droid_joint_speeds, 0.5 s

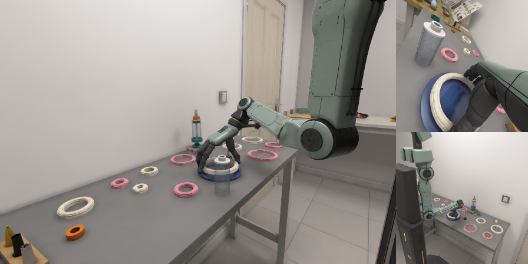R joints 27 -6 111 41 -99 -78, 426 -21 35, 3 6 -100, 50 87 6, 115, tips 20 -27 139, 27 134 145, 5 135 145, -16 128 145. Torso joints 759. Camera -10 541 329, 68 -70 -22, -72 -70 -3

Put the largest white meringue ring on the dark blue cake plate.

[-0.01, 0.00, -0.07, -0.01, 0.06, -0.04, 0.00, 0.000, 0.000, 0.000, 0.000, 0.000, 0.000, 0.000, 0.000, 0.000, 0.000, 0.000, 0.000, 0.000]
